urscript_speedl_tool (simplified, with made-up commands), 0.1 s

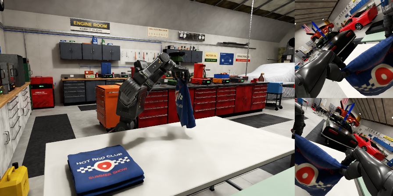R 255 89 1248, 34 93 15, 93 -35 10, 3, tips 16 34 124, 22 52 126, 4 53 125, -13 48 122, -27 49 109. L 254 90 1447, 34 93 -13, -93 35 9, 5, tips 16 -32 125, 19 -51 126, 4 -52 126, -13 -47 122, -27 -49 109. Base. Camera 1287, 0 16 99, 100 -1 0

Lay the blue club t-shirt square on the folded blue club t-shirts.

right: speedl(in_tool([0.044, -0.086, -0.034, 0.02, -0.04, 0.19]), a=5)
right: rq_move(254)
right: set_thumb([0.000, 0.000, 0.000])
right: set_index([0.000, 0.000, 0.000])
right: set_middle([0.000, 0.000, 0.000])
right: set_ring([0.000, 0.000, 0.000])
right: set_little([0.000, 0.000, 0.000])
left: speedl(in_tool([-0.026, 0.063, -0.029, -0.10, 0.06, 0.16]), a=5)
left: rq_move(255)
left: set_thumb([0.000, 0.000, 0.000])
left: set_index([0.000, 0.000, 0.000])
left: set_middle([0.000, 0.000, 0.000])
left: set_ring([0.000, 0.000, 0.000])
left: set_little([0.000, 0.000, 0.000])
set_base([0.000, 0.000, 0.00])
